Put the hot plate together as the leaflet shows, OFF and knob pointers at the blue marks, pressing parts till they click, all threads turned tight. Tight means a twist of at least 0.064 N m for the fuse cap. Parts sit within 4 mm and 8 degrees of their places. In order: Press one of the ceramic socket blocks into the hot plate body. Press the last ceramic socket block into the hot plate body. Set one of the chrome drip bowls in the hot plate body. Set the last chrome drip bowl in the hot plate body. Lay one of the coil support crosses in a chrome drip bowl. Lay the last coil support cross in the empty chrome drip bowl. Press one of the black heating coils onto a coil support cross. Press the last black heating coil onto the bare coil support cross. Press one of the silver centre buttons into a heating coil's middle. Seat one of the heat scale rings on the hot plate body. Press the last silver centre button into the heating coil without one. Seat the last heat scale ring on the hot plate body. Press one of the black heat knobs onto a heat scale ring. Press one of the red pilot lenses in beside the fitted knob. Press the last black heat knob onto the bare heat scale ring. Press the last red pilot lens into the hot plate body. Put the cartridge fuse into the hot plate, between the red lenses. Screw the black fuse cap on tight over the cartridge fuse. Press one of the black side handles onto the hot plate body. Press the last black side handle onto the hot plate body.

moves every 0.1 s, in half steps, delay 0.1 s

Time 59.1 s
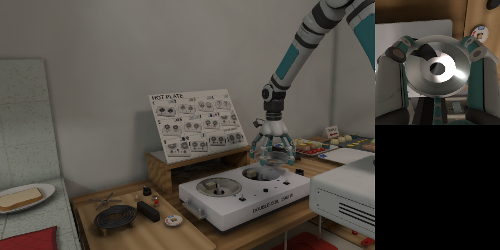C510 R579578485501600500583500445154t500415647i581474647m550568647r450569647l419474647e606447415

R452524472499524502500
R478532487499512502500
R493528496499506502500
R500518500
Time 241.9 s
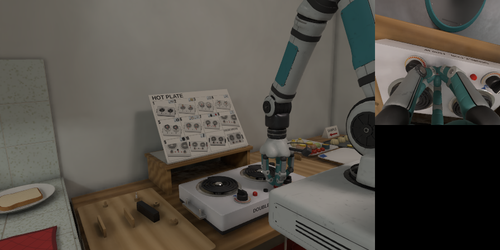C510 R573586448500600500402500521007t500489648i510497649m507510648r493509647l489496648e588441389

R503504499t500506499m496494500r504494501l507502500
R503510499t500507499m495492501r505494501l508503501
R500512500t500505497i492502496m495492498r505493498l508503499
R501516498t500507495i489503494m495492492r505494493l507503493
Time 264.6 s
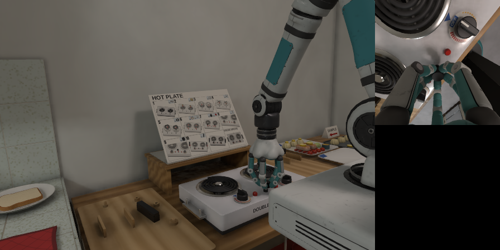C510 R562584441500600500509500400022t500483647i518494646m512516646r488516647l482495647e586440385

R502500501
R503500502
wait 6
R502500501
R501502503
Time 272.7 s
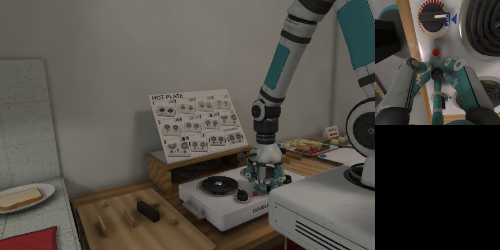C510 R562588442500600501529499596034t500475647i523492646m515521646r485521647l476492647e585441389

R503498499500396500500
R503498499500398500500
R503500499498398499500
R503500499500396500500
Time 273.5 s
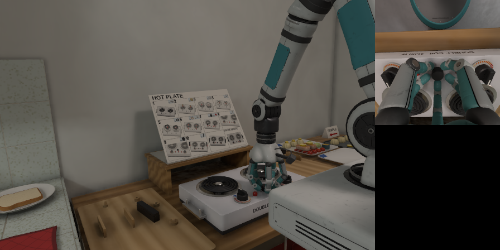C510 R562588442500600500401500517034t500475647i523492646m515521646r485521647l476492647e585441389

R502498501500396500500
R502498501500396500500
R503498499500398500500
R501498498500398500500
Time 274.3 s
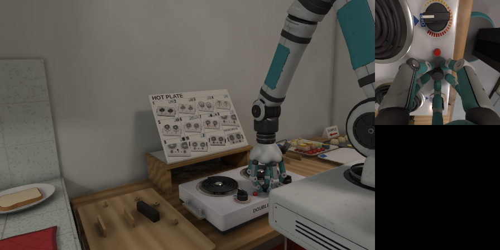C510 R562588442500600500476500403034t500475647i523492646m515520646r486520647l476492647e584441389

R501498498502428501500t500505500i495501500r503495500l505502500
R503498499501472503500t500505500i495501500m497496500r503495500l505502500
Rt500505500i498501500m497496500r501499499l505502500
R503500499500500500500t500502499i498501499m499498499r503497498l503501499
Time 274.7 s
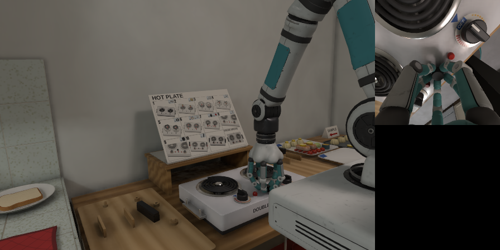C510 R562588442500600500518500402024t500481647i519494647m512517647r488516648l481494648e585441389

Rt500505497i493502496m496494496r506493495l507502495
Rt500508495i489503494m494491494r509488493l512504493
Rt500509495i488503493m493490493r510488492l513504492
hold
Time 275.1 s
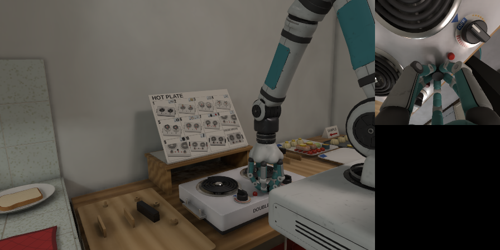C510 R562588442500600500518500402022t500482646i518494646m511516646r488515647l483494646e585441389

R503498499500514500500l512504493
R503498499500554500500r509489493
R503498499500588500500m493491495
R503498499500600500500
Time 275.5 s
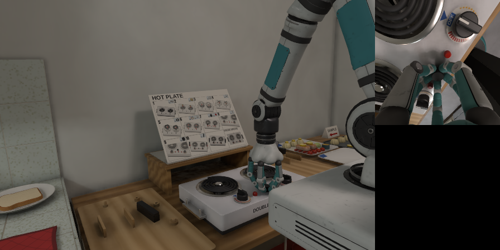C510 R562588442500600500481500402022t500482646i518494646m512516646r489515647l483494646e585441389

R503498499500602500500
R503498499500604500500
R501498498500604500500
R501498498500604500500
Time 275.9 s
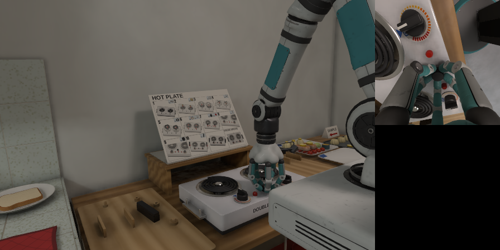C510 R562588442500600500411500454022t500482646i518494646m512516646r489515647l483494646e585441389

R501498498500604500500i489505494r508488493l511504494
R501498498500602500500
R503498499500602500500
R503498499500604500500
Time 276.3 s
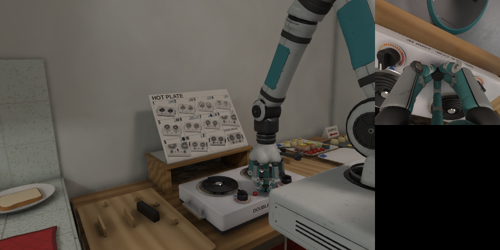C510 R562588442500600500402500521022t500482646i518494646m512516646r489515647l483494646e585441389

R501498498500604500500
R500498500502602501500
R502498501502602501500
R502498501500604500500
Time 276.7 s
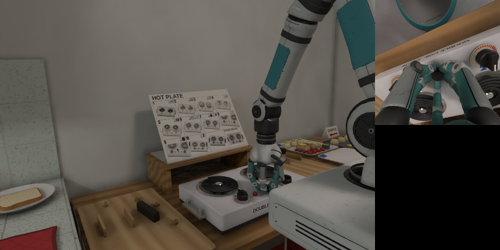C510 R562588442500600500456500590022t500482646i518494646m512516646r489515647l483494646e585441389

R502498501500604500500
R502498501500604500500
R502498501500604500500
R502498501502602501500
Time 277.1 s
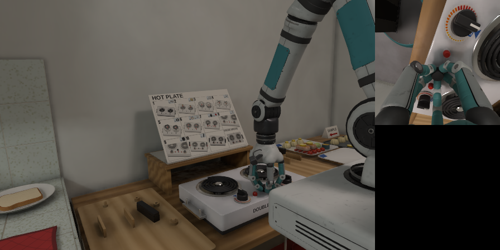C510 R562588442501600500534500594022t500482646i518494646m511516646r488515647l483494646e584441389

R502498501502602501500
R502498501500604500500
R502498501500604500500
R502498501502602501500
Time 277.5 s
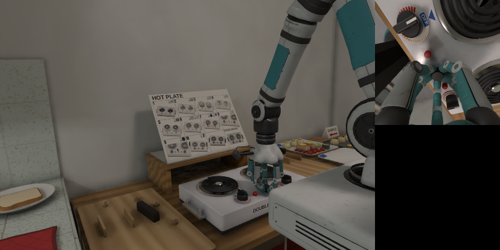C510 R562588442501600500586500551022t500482646i518494646m511516646r488515647l482494646e584441389

R503498499502602501500
R503498499500604500500i489504495m492491494r508489493l511505494
R503498499500604500500
R503498499500604500500
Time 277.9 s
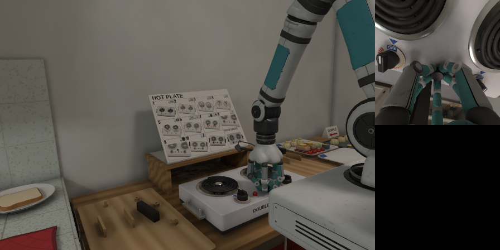C510 R562588442501600500596499474022t500482646i518494646m511516646r488515647l482494646e584441389

R503498499500602500500
R503498499500600500500
R503498499500568500500
R503498499500526500500
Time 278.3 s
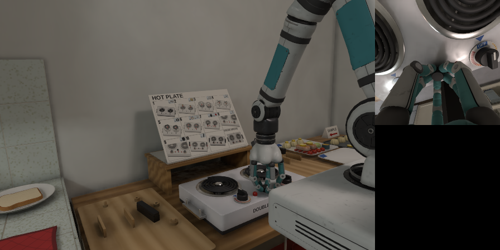C510 R562588442500600500558499419022t500482646i518494646m511516646r488515647l482494646e584441389

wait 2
Rt500505497i494502497m496495497r505493496l507503497
Rt500501500i499500500m499499500r501499500l501501500
Rt500499500i501500500m500501500r500501500l499500500
Rm500501500
R503498499t500499499i501500499m501501499r500501499l499500499
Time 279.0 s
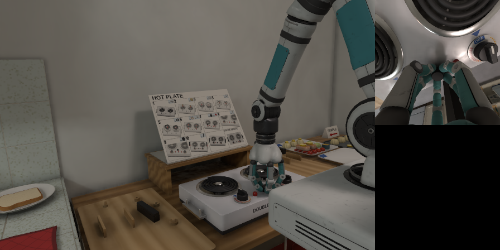C510 R562588442501600499557499418026t500480646i520494646m512518646r487517647l480493647e584441389

Rr500501499
Rt500496500i504499500m502503500r498503500l496499500
Rm502503500r497503500l496499500
Rm501502500l497499500
Rm501501500r499502500
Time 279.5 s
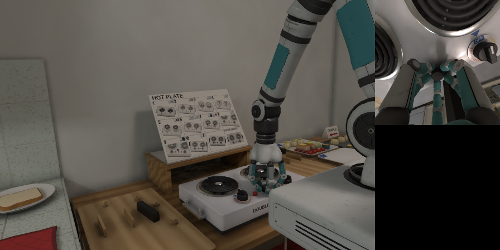C510 R562588442501600499557499418033t500476647i523493647m514520646r484520647l477492647e584441389

Rt500499500
Rr501500500
R501498498502484501500
R501498498502442501500
R503498499500410500500
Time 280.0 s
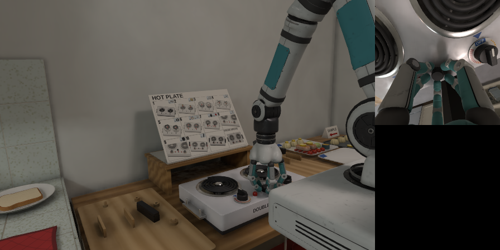C510 R562588442500600500578500438034t500475647i523493647m514520646r485520647l477492647e585441389

R503500499500398500500
R503500499500396500500
R503498499500396500500
R503498499500398500500
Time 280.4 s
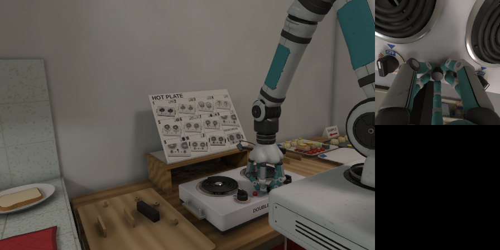C510 R562588442500600500599500513034t500475647i523493647m514520646r485520647l477492647e585441389

R501498498500398500500
R501498498498396499500
R503500499498396499500
R502500501500396500500
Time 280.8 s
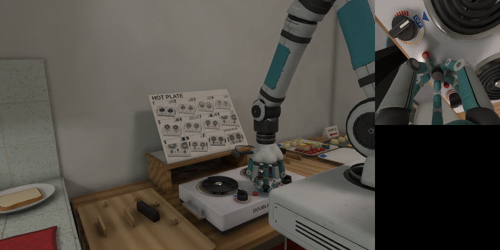C510 R562588442501600500568500574034t500475647i523493647m514520646r485520647l477492647e584441389

R502498501499396502500
R503498499499398502500
R503500499500398500500
R501500498500396500500
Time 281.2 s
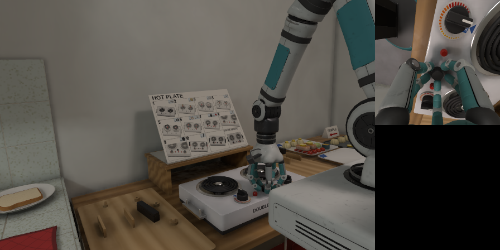C510 R562588442500600500485500599034t500475647i523493647m514520646r485520647l477492647e584441389

R501498498500396500500
R503498499500396500500
R503498499500396500500
R503498499500398500500
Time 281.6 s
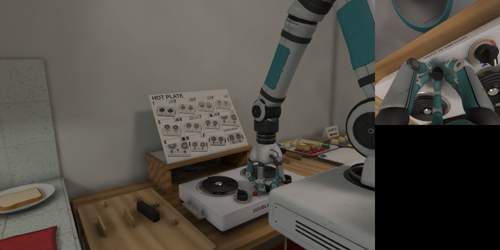C510 R562588442500600500424500565034t500475647i523493647m514520646r485520647l477492647e585441389

R501500498500398500500
R501500498500396500500
R503498499500396500500
R503498499500398500500
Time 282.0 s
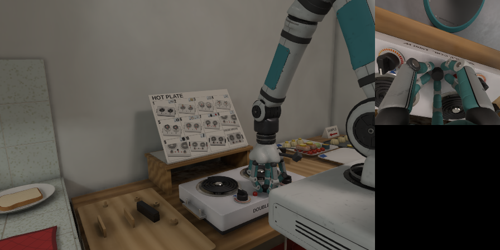C510 R562588442500600500400500492034t500475647i523493647m514520646r485520647l477492647e585441389

R500498500500398500500
R500498500500396500500
R503500499500396500500
R503500499500396500500
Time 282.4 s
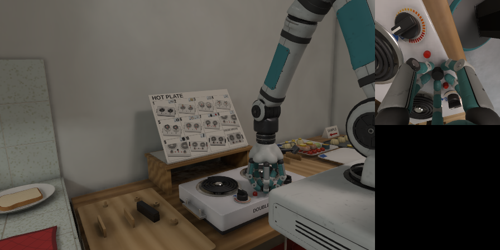C510 R562588442500600500436500423034t500475647i523493647m514520646r485520647l477492647e584441389

R503498499500396500500t500502500i498500500m500499501r502498500l501501500
R503498499500398500500t500505500i495501500m498497501r504495500l504502500
R503498499499402502500t500505500m498496500
R501500498499436502500t500505500i495502500m497495500r504495500l505501500
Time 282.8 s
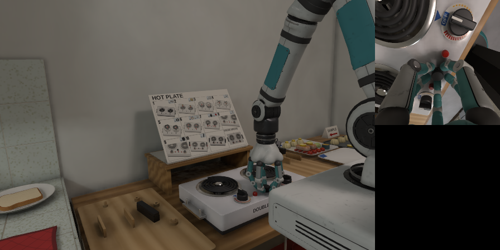C510 R562588442500600499515499401026t500480647i520494647m513518647r488516648l480494647e584441389

Rt500505500i495502500m497495499r501499499l505501500
R503498499500496500500t500501500i499500500m498498500l505501500
Rt500503498i496501498m497497498r504495497l503501498
Rt500506496i491503495m495493495r508490495l508503495
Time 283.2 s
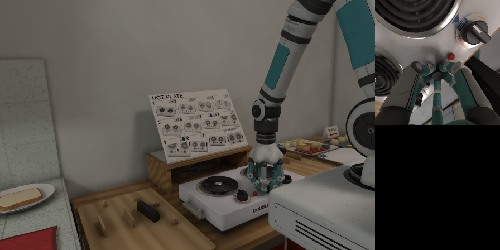C510 R562588442500600499520499402024t500480647i519494647m512517647r488516647l481494648e585441389

Rt500508495i489503493m493490493r509488493l511504493
R503500499502506501500t500507497i491503495m495492495r507491495l508503495
R503498499502540501500
R503498499500580500500m495493496l508503496
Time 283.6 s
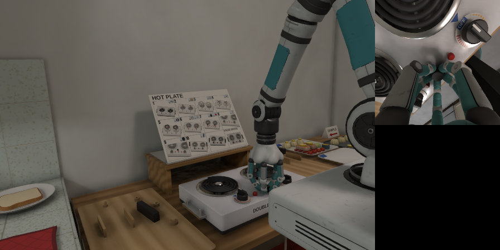C510 R562588442500600500506500400022t500481647i518494646m511515646r488515647l481494646e585441389

R503498499500576500500r507491495l509503496
R503498499500550500500t500508496i490504495m494491495r508490494l510503495
R503498499500536500500t500509495i488504494m493490494r509488493l512504494
R503498499500534500500
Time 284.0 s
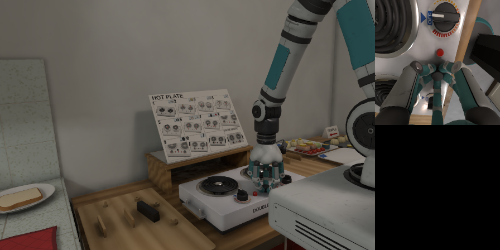C510 R562588442500600500462500408022t500481647i518494646m511515646r489515647l482494646e585441389

R503498499500534500500
R503498499500534500500
R503498499500534500500
R503498499500532500500
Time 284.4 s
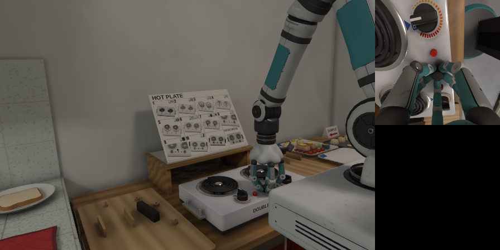C510 R562588442500600500439500421022t500482646i518494646m511515646r489515647l482494646e585441389

R503498499500532500500
R503498499500534500500
R503498499500534500500
R503498499500534500500
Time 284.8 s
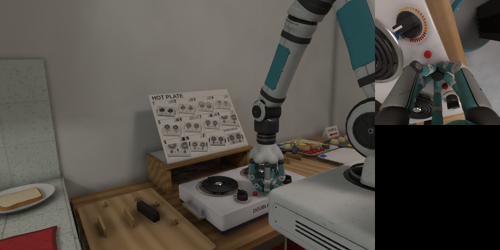C510 R562588442500600500421500439022t500482646i518494646m512515646r489515647l482494646e584441389

R503498499500538500500
R503498499500562500500
R503498499500586500500i488505494r508488493l512503494
R503498499500574500500
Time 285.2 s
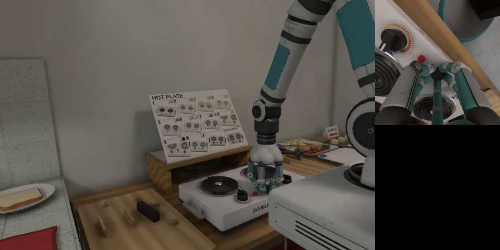C510 R562588442500600500401500489022t500482646i518494647m512515646r489515647l482494646e584441389

R501498498500550500500
R501498498500536500500
R503498499500534500500
R503498499500534500500
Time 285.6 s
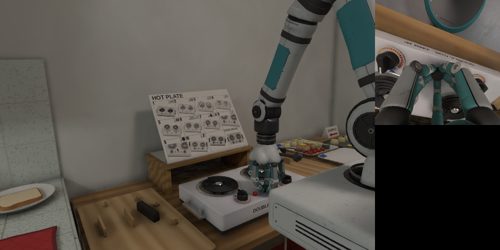C510 R562588442500600500402500519022t500481646i518494647m512515646r489515647l482494646e584441389

R503498499500532500500
R503498499500548500500
R503498499500578500500
R503498499500584500500
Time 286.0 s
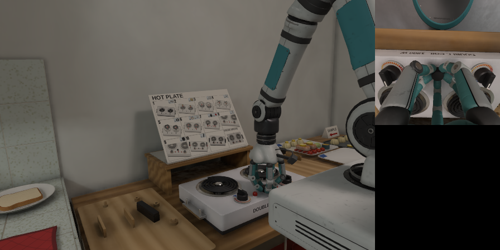C510 R562588442500600500416500554022t500481646i518494647m512515646r489515647l482494646e584441389

R503498499500562500500
R502498501500542500500
R502498501500534500500
R503498499500532500500
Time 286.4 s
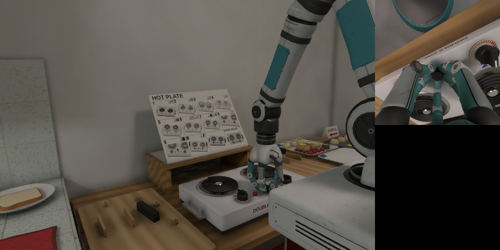C510 R562588442500600500443500582022t500481646i518494647m512515646r489515647l482494646e584441389

R503498499500532500500
R503498499500492500500
hold
hold
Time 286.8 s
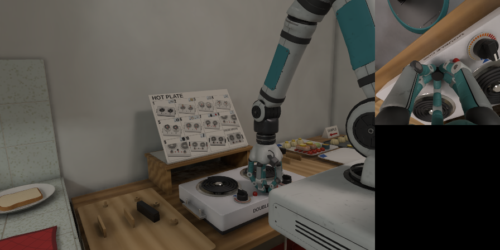C510 R562588442500600500445500584022t500481646i518494647m511515646r489515647l482494646e584441389

hold
hold
R503498499500542500500
R503498499500586500500
R500498500500600500500
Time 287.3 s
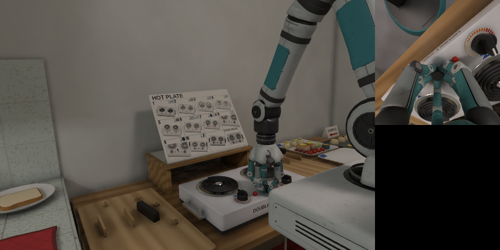C510 R562588442500600500475500597022t500481646i518494647m512515646r489515647l482494646e584441389

R500498500500600500500
R502498501500600500500
R502500501502600501500
R500500500502600501500
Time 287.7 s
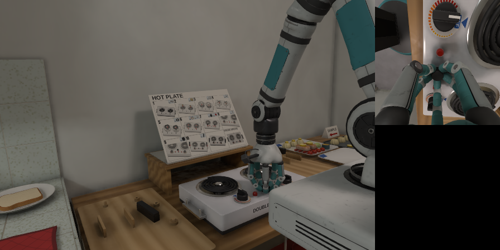C510 R562589442500600500557500582021t500481646i518494647m511515646r489515647l482494646e584442390

R500498500500600500500
R502498501500602500500
R502498501500602500500
R502498501502600501500
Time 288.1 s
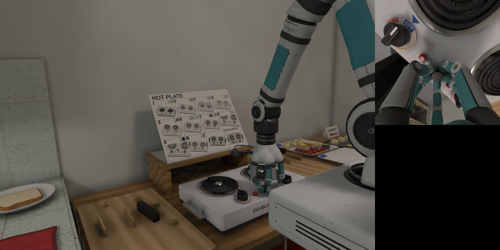C510 R562589442500600499598500518022t500481646i518494647m511515646r488515647l482494646e584442390

R502500501502600501500
R502498501500600500500
R501498503500600500500
R501500503500600500500
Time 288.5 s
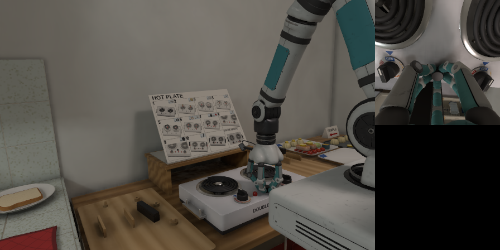C510 R562589442500600500588500452022t500481646i518494647m511515646r488515647l482494646e584442390

R502498501502594501500
R502498501502558501500
R502498501500520500500i488505493l511505494
hold
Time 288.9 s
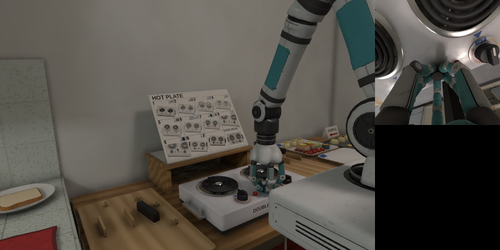C510 R562589442500600500557500418022t500482646i518494647m511516646r488515647l482494646e584442390

hold
Rt500506497i491504495m495493496r507491495l509503495
Rt500502499i497501499m498497499r502497499l503501499
Rt500499500i501500500m501500500r499500500l500499500
Rl499500500
Rt500499500i501500500m500500499r500500499
Rm500501499r500500499l499500499
Rt500497499i503499499m502502499r499502499l497499499
Rt500496500i504498500m503503500r498503500l496498500
Rr498503499
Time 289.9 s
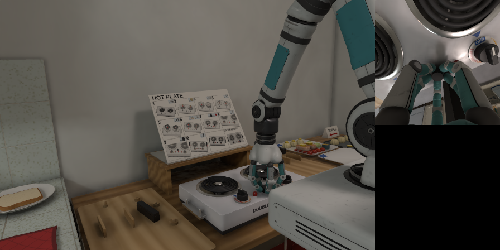C510 R562589442500600500558500418028t500479646i520494646m513518646r486518647l479494646e584442390

Rm501501500l499499500
hold
Rt500499500r500501500
R503498499500492500500
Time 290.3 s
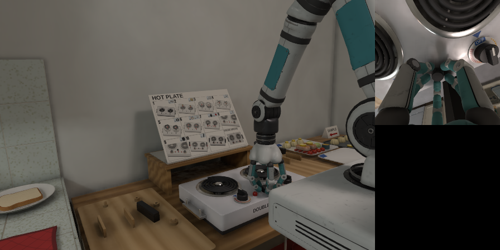C510 R562589442500600500558500418033t500476646i523492647m514520646r485520647l477493646e584442390

R503498499500456500500l499500500
R501498498500420500500
R501498498500404500500
R501500498500400500500
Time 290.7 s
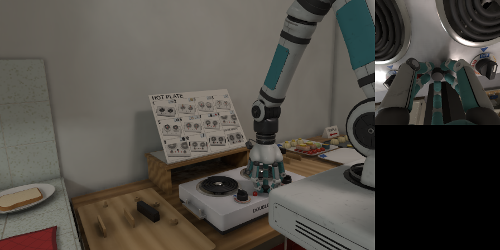C510 R562588442500600500594500467034t500475646i523492647m514520646r485520647l476493646e584441390

R503500499499400502500
R503498499499400502500
R503498499500400500500
R501498498500400500500
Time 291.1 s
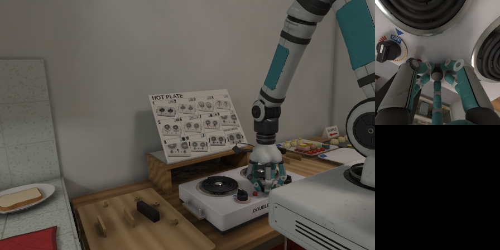C510 R562588442500600500591500542034t500475646i523492647m514520646r485520647l476493646e584442390

R501500498500400500500
R503500499500400500500
R503498499499400502500
R503498499499400502500
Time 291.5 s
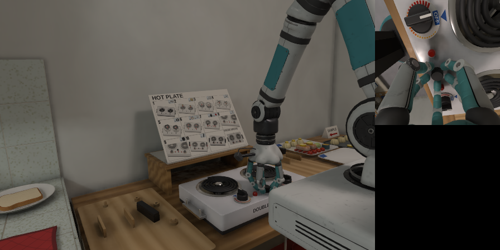C510 R562588442500600499535500594034t500475646i523492647m514520646r485520647l476493646e584442390

R503498499500400500500
R503500499500400500500t500501500i498501500r501499500l501500500
R502500501500400500500t500504500i495502500m498497500r503496500l504501500
R502498501500408500500
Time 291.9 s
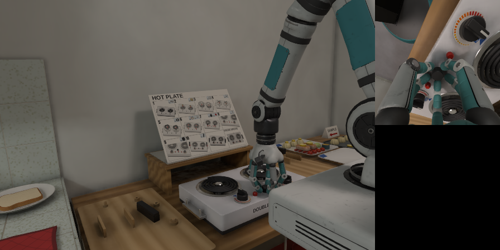C510 R562589442500600500461500592030t500478646i521493647m514519646r486519647l478493646e584442390

R501498498500442500500t500504501i494502500r503496500l504501501
Rt500505500i499500499m497497500r503496500l504501500
Rt500499500m498497500r503496500l505501500
Rm498497500r501499499l501500499
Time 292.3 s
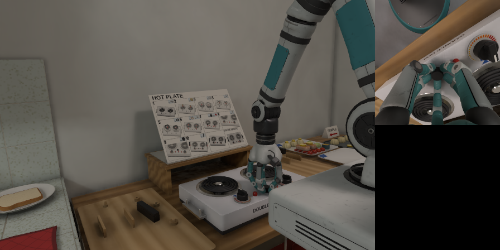C510 R562588442501600500446500584024t500479647i520494647m512516647r489516648l481494647e584442390

Rt500504498i495501498m499498499r502497498l503501498
Rt500509497i490503496m496495496r505493495l508503496
R503498499500506500500t500511496i486504494m493491494r508489494l512504494
R503498499500542500500t500508497i489503496m495493496r506492495l509503496
R502498501500580500500
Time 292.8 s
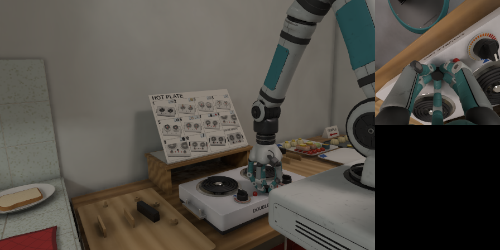C510 R562589442501600500458501591022t500481647i519495647m511515646r489515647l482494646e584442390

R502498501502596501500i489503495m495493496r506491495l509502496
R503498499502598501500t500509496i488503494m494492495r506490494l510503495
R503498499500598500500t500510495i487504493m493492495r507490494l512503494
R502498501500598500500i486504492m493491494r508489493
